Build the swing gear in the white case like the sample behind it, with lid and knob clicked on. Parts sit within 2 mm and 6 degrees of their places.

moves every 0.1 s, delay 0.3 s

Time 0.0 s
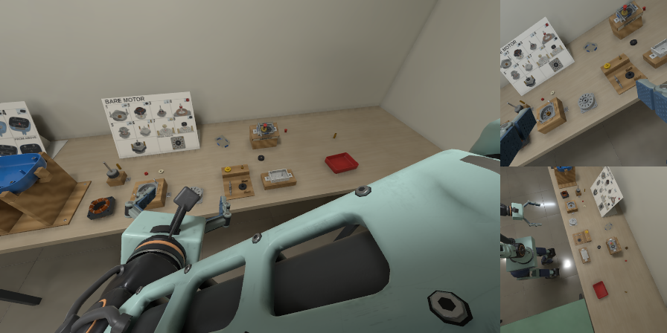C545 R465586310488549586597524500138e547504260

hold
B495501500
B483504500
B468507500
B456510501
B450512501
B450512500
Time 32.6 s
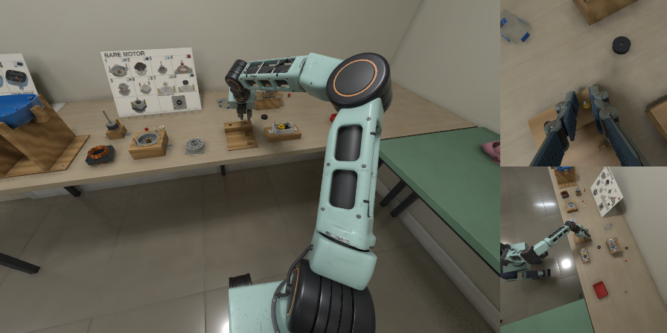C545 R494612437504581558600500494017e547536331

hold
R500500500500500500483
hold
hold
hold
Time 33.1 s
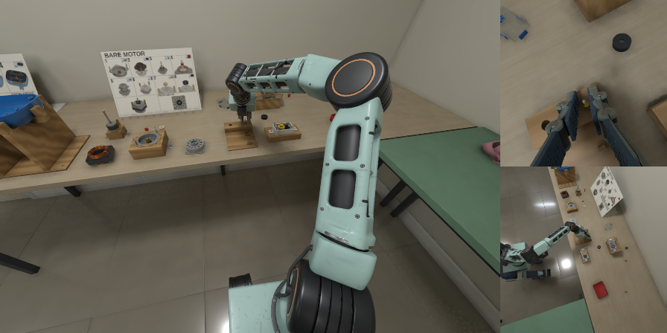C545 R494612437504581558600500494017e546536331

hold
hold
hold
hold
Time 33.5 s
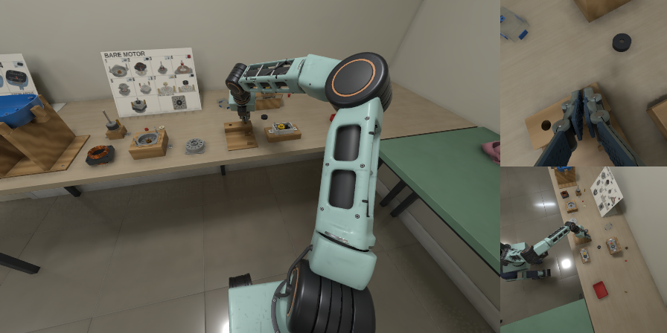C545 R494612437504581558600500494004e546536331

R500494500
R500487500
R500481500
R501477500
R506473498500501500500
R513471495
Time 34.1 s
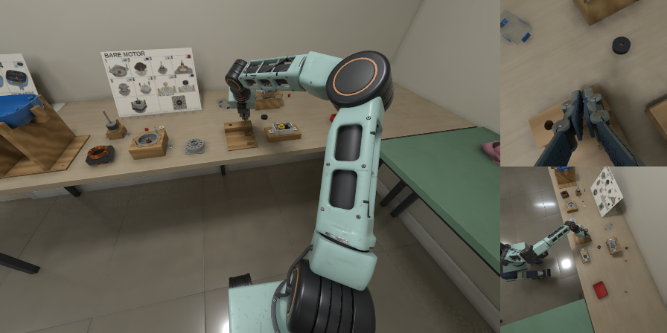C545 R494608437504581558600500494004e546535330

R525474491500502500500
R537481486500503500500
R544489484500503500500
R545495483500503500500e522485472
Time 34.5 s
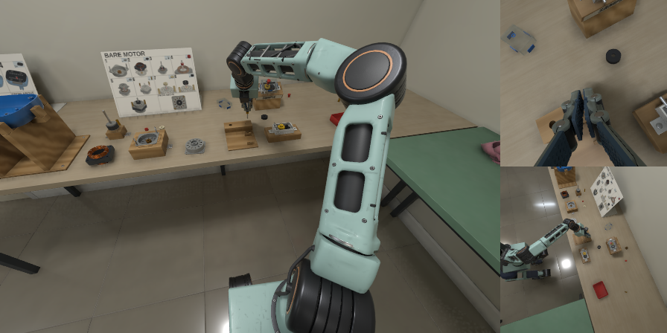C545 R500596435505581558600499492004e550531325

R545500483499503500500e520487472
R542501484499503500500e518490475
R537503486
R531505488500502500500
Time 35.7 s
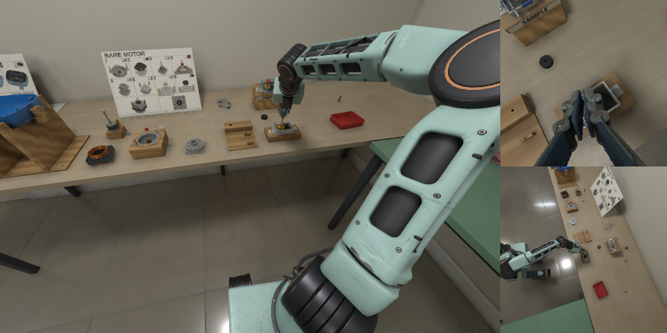C545 R534597422509581558599500485004e566522305

R500501501
R500502501
R500503501
R500503500
R500503500
R500504500
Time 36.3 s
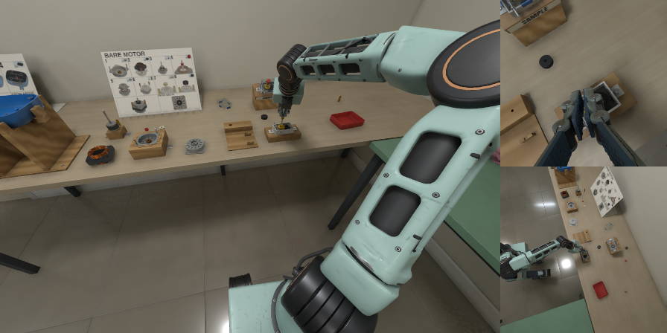C545 R534597422509581558599500485004e566522305

R500506500
R500509500499500500500
R500500500499500500500
hold
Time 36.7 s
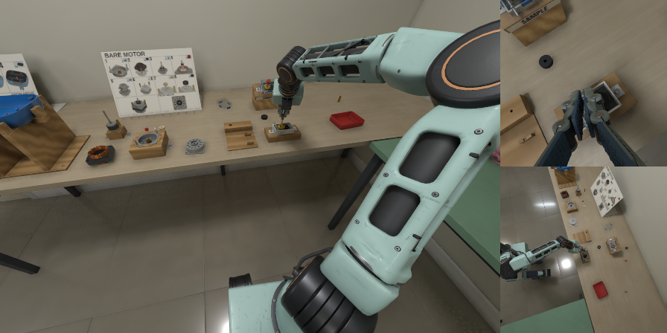C545 R534598422509581558599500485004e566522305

hold
hold
hold
hold
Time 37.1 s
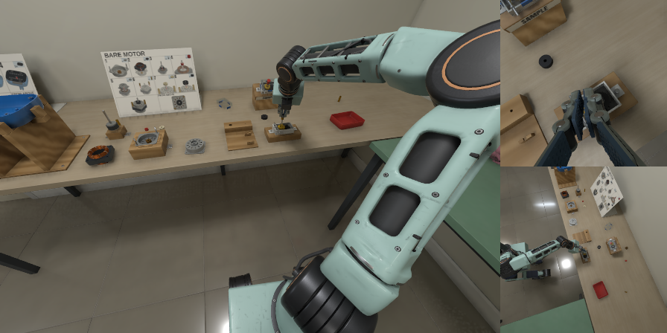C545 R534598422509581558599500485004e566522305

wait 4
R500502500
R500504500
R500506500
R500508500
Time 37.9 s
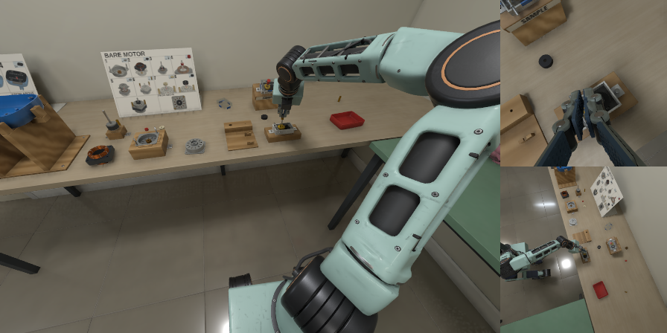C545 R534598422509581558599500485004e566522305

R500501501
R500501500
hold
R500501500
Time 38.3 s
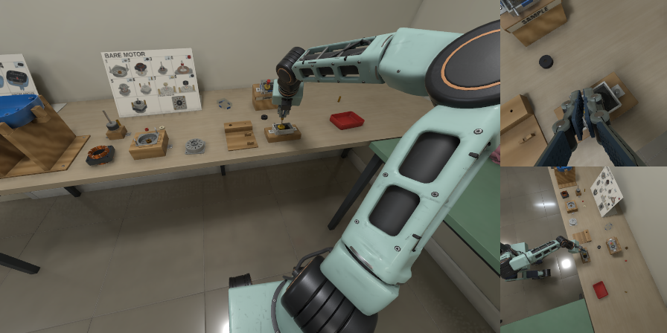C545 R533598422509580559599500485004e566522306

hold
hold
R500501501
hold
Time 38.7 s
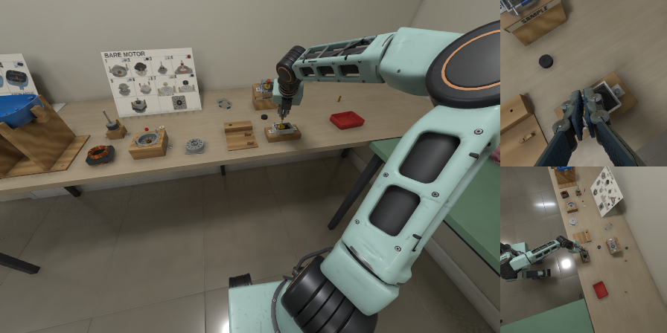C545 R534598422509581558599500485004e566522305

R499502500
R498502498
R500502497
R502502497
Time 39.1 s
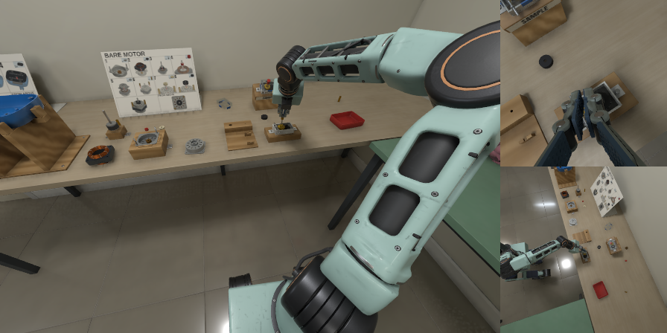C545 R533598422509581558599500485004e566522306

R503501500
R502499503
R500500504
R498500503
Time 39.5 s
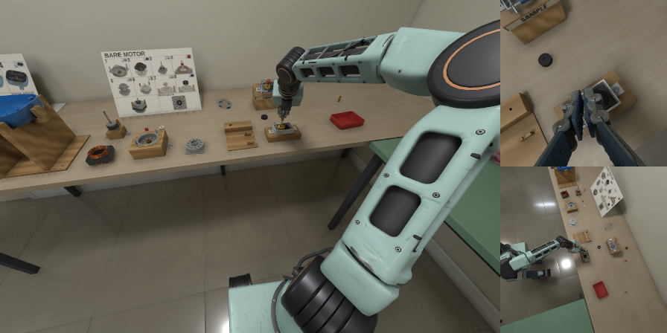C545 R534598421509581558599500485004e567522305

R498500500
R500501498
R500501498
hold
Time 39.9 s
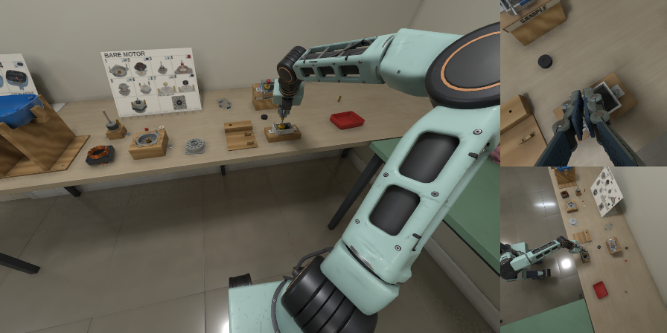C545 R534598423509581558599500485004e567523306

hold
hold
hold
hold
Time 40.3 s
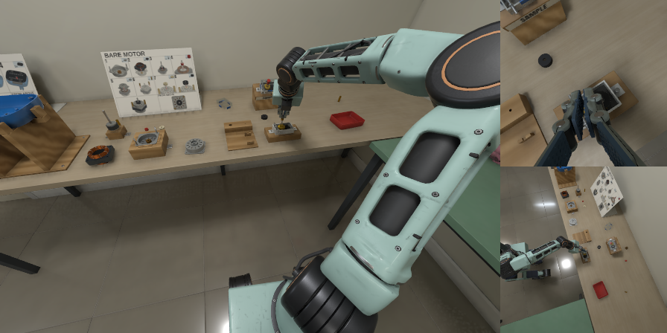C545 R534599422509581558599500485004e567522305

R500502500
R500504500
R500505500
R501504500
R501504500
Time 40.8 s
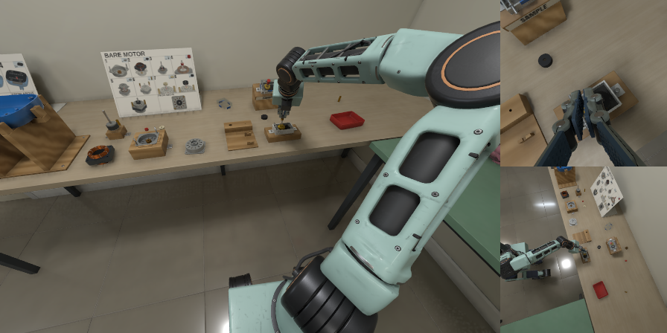C545 R534599422509581558599500485004e567522306

R500505500
R500505500
R500505499
R500505499
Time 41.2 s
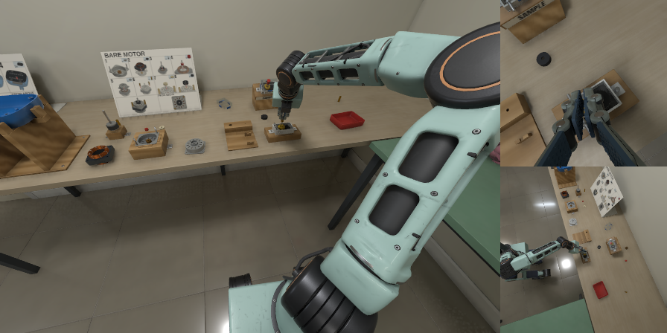C545 R534601422509581558599500485004e567523306

R500505500
R500505500
R500505500
hold
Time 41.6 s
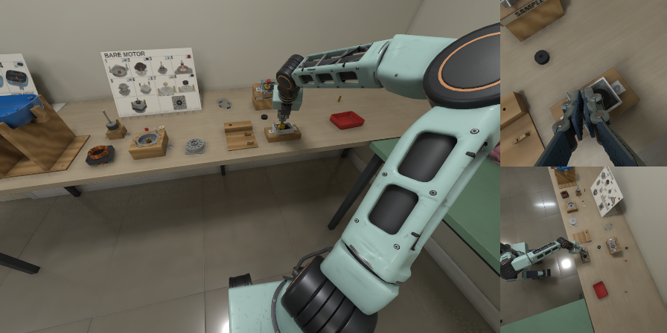C545 R534603422509581558599500485004e567523306

R500502500
hold
hold
R500501500499500500514
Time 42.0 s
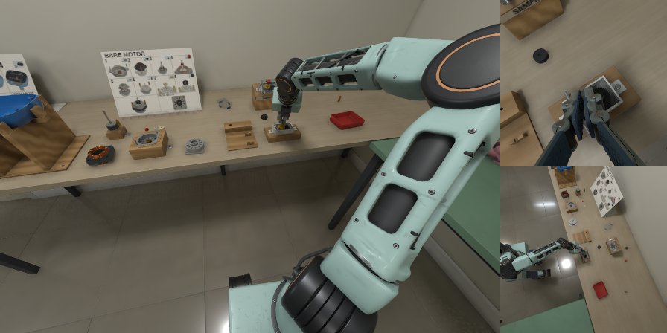C545 R534605422509581558599500485004e567524307

R500501500499500500512
R500500501
hold
hold
hold
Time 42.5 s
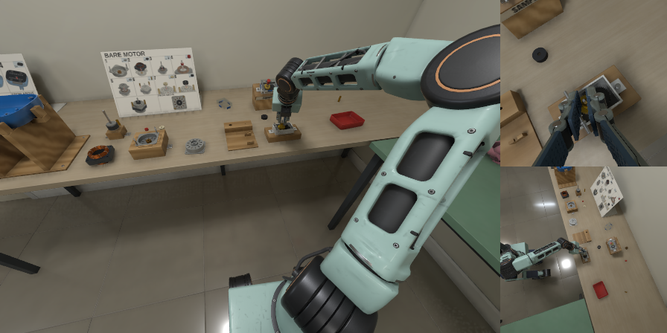C545 R534605422509582557599500485018e567524307

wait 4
R500500499
hold
hold
hold
R500493500
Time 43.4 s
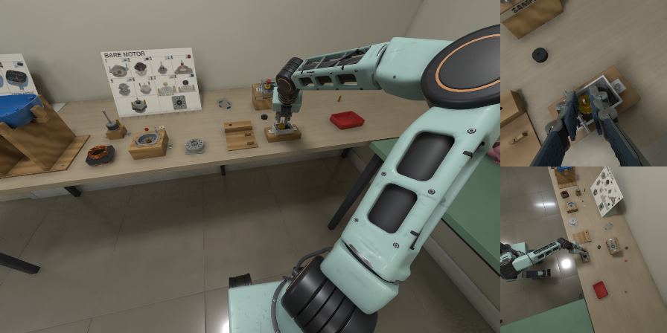C545 R534605422509581557599500485018e567524307

R498485500500500500540
R493482500500503500540
R487484501499506501540
R482488502499511501540
R479493502498515501540
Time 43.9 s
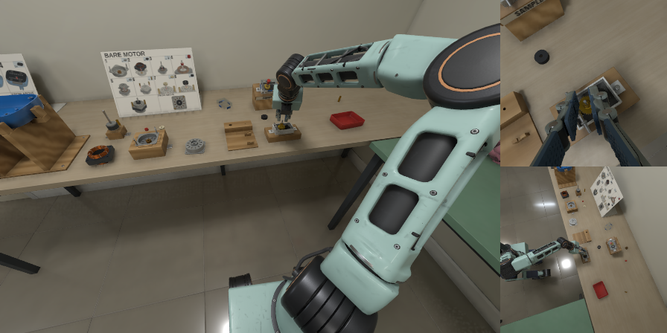C545 R533601422509581557599500485018e567523306

R475496502498517501540
R476498502498517501540
R476500501499517501529
R476501501499517501500
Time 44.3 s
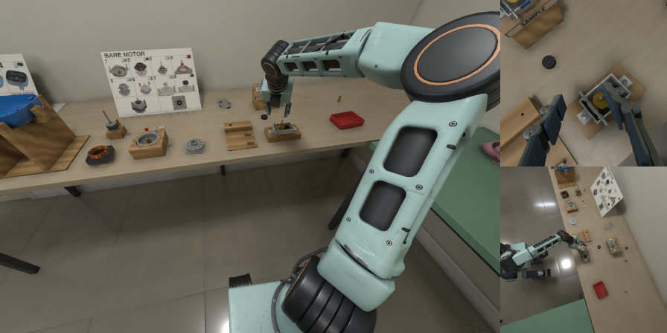C545 R525596422518583553594501467072e556522313

R476504502498516501500e476517527
R478507502498516500500e480523529
R481511501498516500500e481524527
R483513501499514501500e481521522
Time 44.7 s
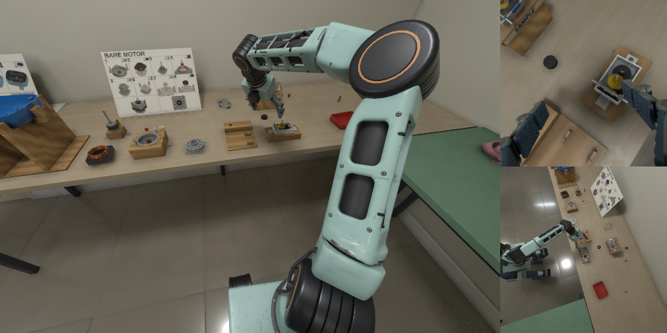C545 R514596423529585545582501443108e545527323

R489516501499512501500e485520519
R492519500499511501500e490521518
R495519500500507500500
R498516501500503500500
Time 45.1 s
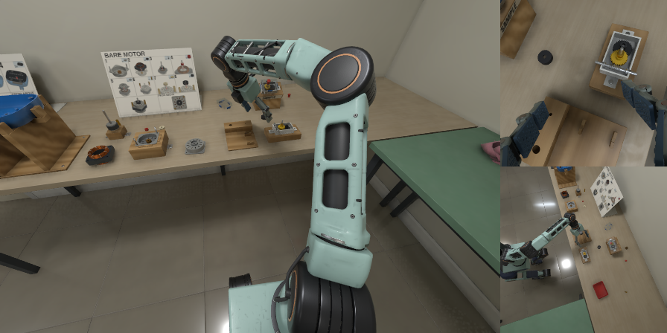C545 R506601424537586535567501426108e537537334

R499509500
hold
hold
R500500500
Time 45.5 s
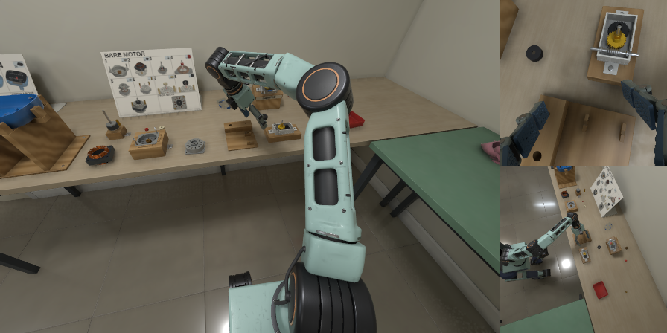C545 R504608424540587530560500420108e535542337

hold
B505502500
B514506500
B525511500
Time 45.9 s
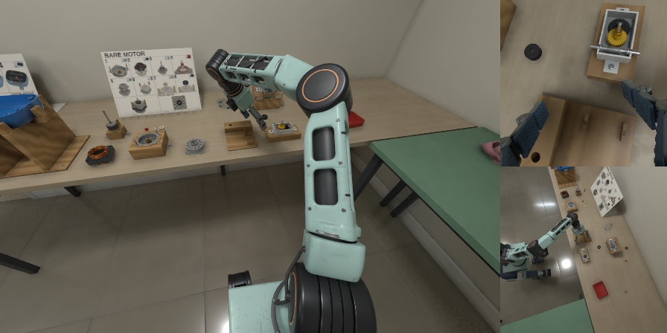C545 R504609424540587530560500420108e535542337

B534515500
B542518500
B549521500
B555524500
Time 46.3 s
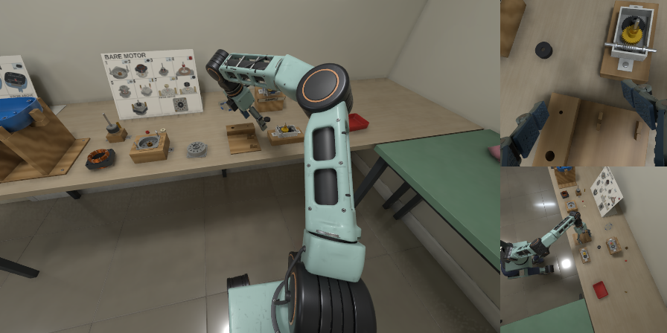C545 R504608424540587531560500420108e535542337

B557525500
B559525500
B560526500
B559526500
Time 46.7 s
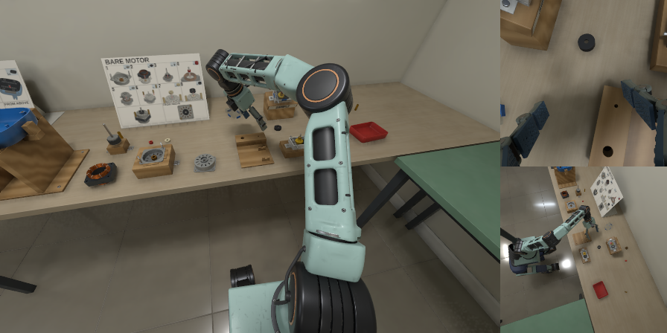C545 R504608424540587530560500420108e535542337

B555524500
B550521500
B545519500
B536516500
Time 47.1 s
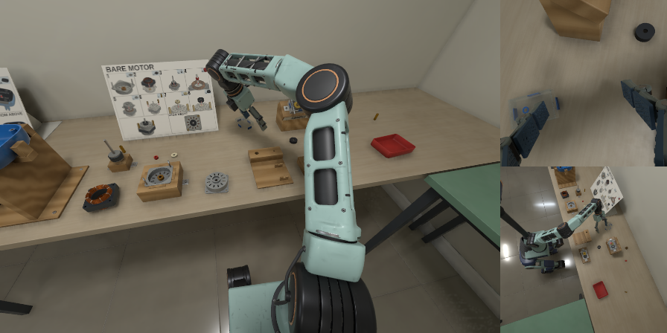C545 R504609424540587530560500420108e535542337

B528512500
B518508500
B508503500
hold
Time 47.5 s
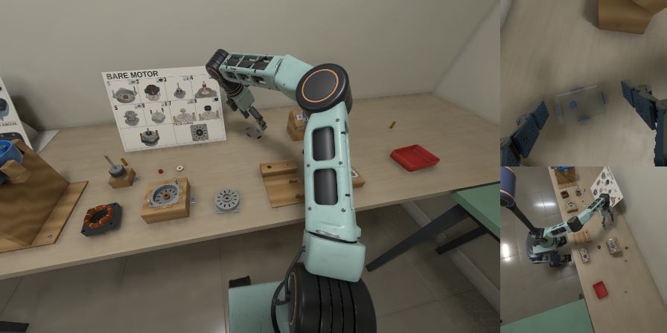C545 R504609423540587530560500420108e536542336

hold
hold
hold
hold
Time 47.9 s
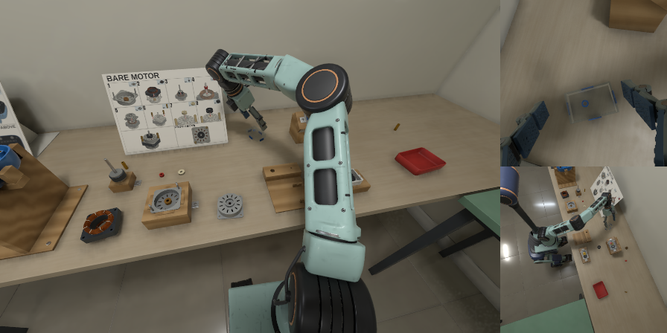C545 R504608424540587530560500420108e535542337

R501508499500500500492
R502516498
R503520499
R501520499500499500500
R501517499
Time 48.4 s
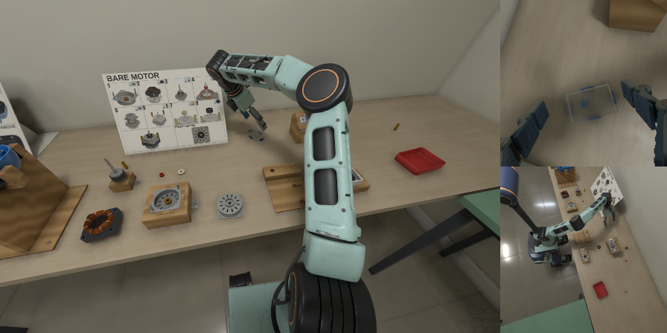C545 R505610423540587530560500420106e536542338

R500511500
R500505500
hold
hold
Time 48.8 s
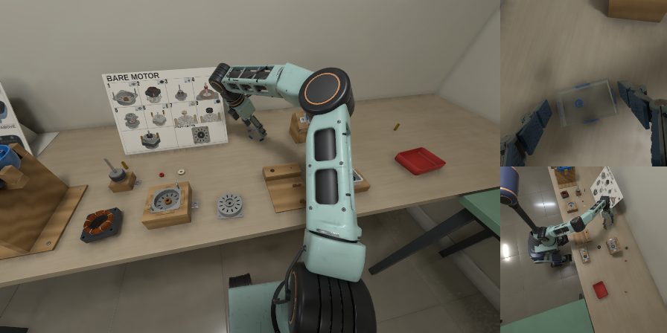C545 R505619423540586531561500421100e537545339

R500500500500500500460
R500500500500500500460
R500500500500500500460
R500500500500500500460
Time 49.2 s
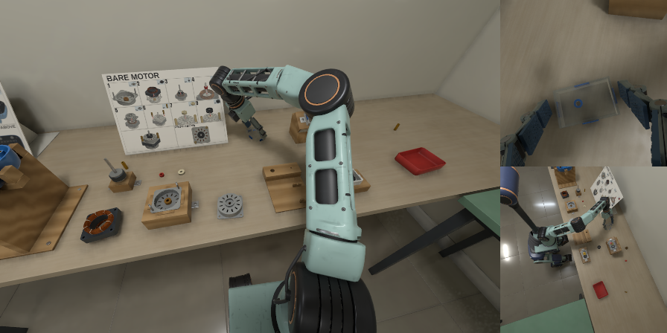C545 R505619423540587531561500421098e537545339

R500500500500500500490
R500500500500500500490
R500500500500500500490
hold
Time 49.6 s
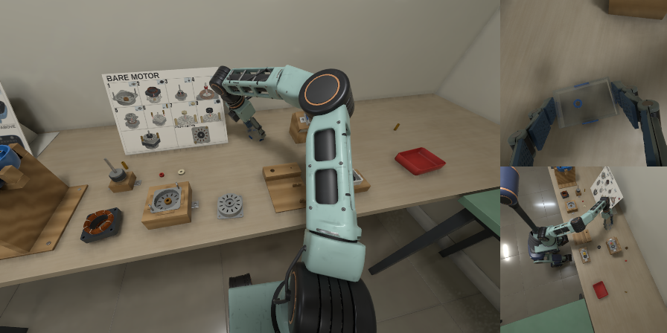C545 R505619423540587531561500421083e537545339

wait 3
R500485499500497500500
R500471498500494500500
R501465495500489500500
R502467493500484500500
R503468489500482500500
R503471485500482500500
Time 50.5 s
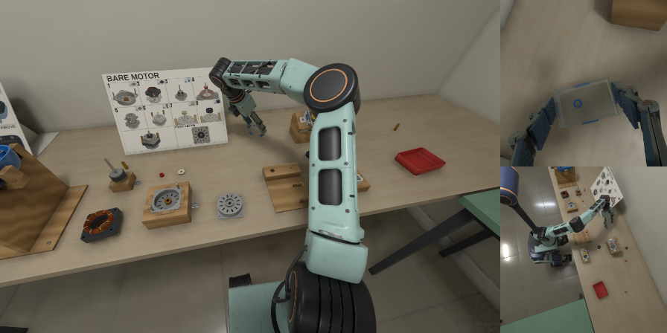C545 R505610422537586534568500427083e540540335

R504475481499482500500
R505478477499482500500
R506483473499482500500
R507488471499483500500
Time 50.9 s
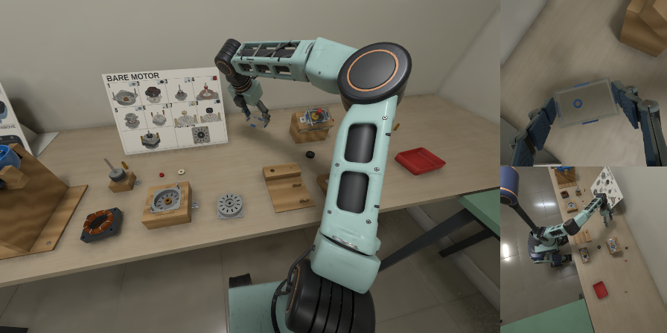C545 R507597416526586543586500449083e551530324

R507492470499482500500
R507495469499482500500
R508499468499483500500
R507500468499483501500
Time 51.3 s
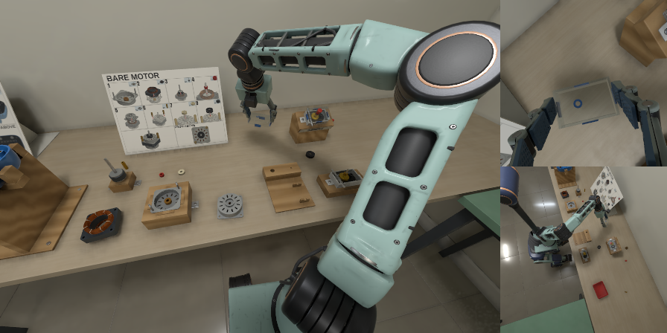C545 R510591403513586549597500474083e564523309

R507501469499482501500
R508501470499483500500
R507501469499485500500
R507500470499489500500
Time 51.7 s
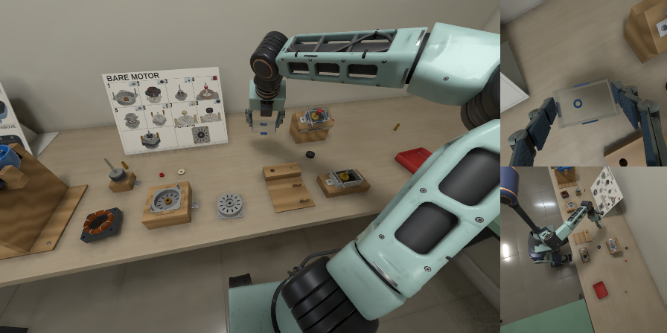C545 R513590389499586551600500501083e578524296

R506500475499493500500e520513485
R505501482e513509491
R503501490
hold
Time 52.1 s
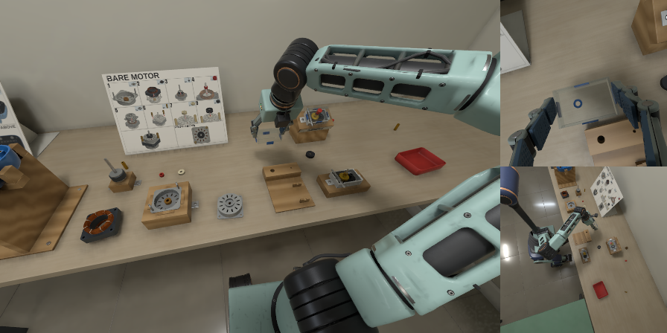C545 R516590376491586550598500519083e590530286

hold
hold
R500500500
B498497500
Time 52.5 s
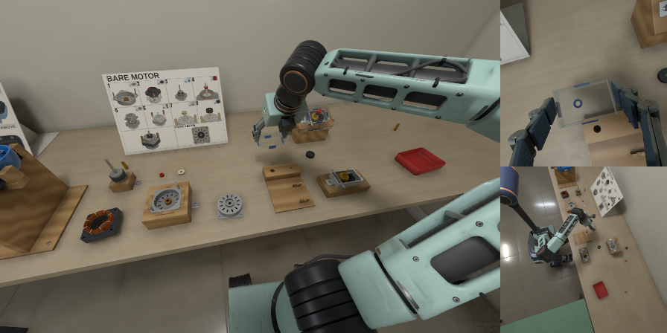C545 R516590374491587549598500519083e592531285

B496493500
B493488500
B491483500
B489479500
B487475499
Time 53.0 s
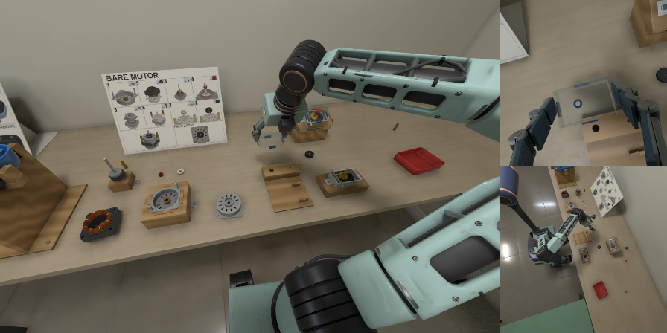C545 R516590374491587549598500519083e592531285

B485472499
B483469500
B482467500
B481465499
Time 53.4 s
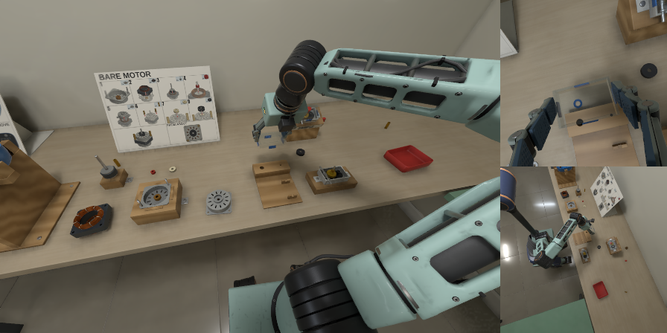C545 R516590374491587549598500519083e593531284

B480463499
B480464500
B480463500
B481465500
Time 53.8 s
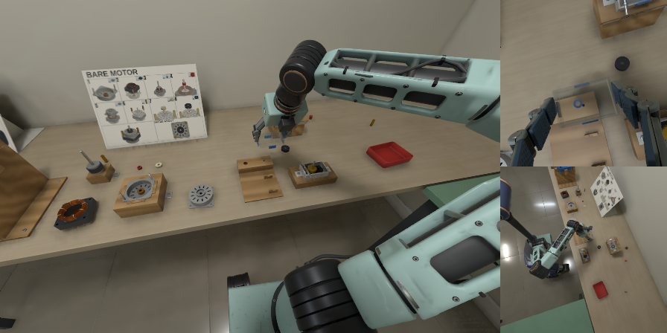C545 R516590374491587549598500519083e592531285

B482466499
B484469499
B485472500
B486474500
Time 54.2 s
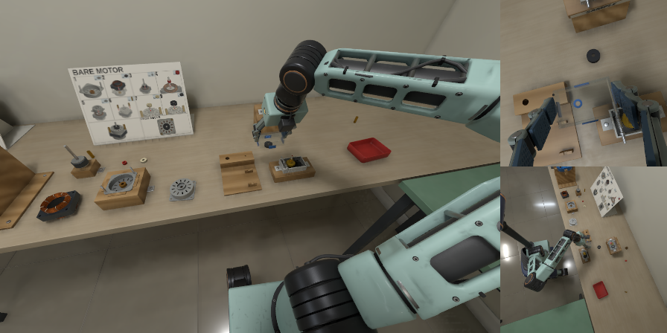C545 R516590374490586549598500519083e593531284

B488478500
B491483500
B494488500
B496492500
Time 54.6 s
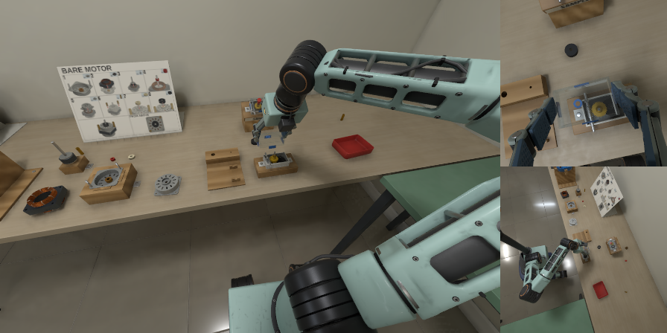C545 R516590374490586549598500519083e593531285

hold
hold
hold
R497508502
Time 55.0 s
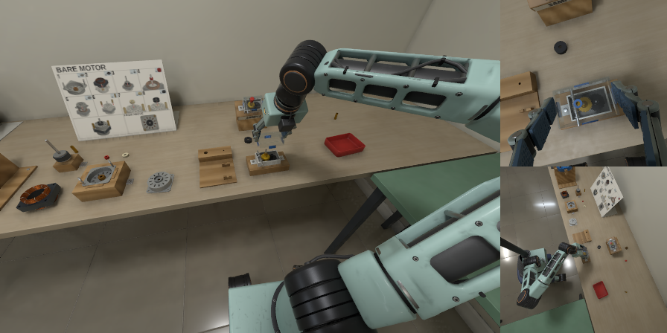C545 R516590374490586549598500519083e591531285

R495517504
R496522504
R499523501
R500520500e503505504
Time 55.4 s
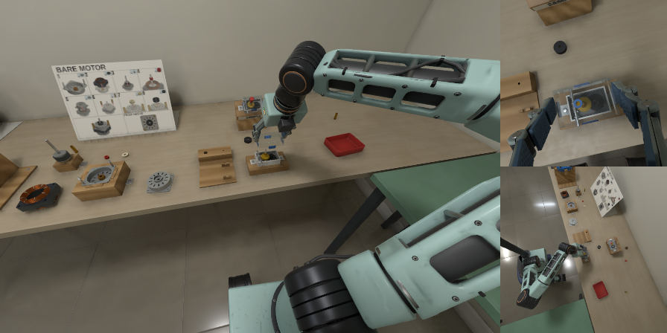C545 R515593374491587549598500519083e590531286

R500514499500499500500e503505503
R500507500
R500502500
hold
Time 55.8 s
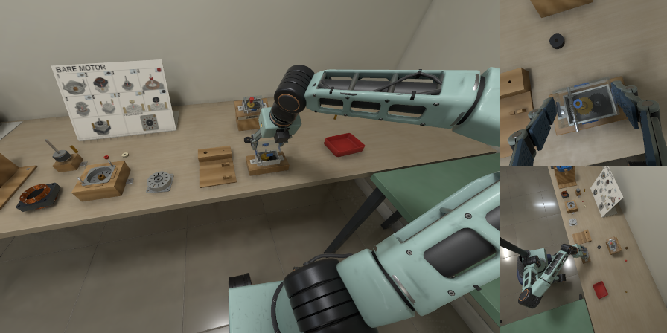C545 R515602375491586549598500519083e591532288

hold
R500501500
R501502500
R501502499
R501503499
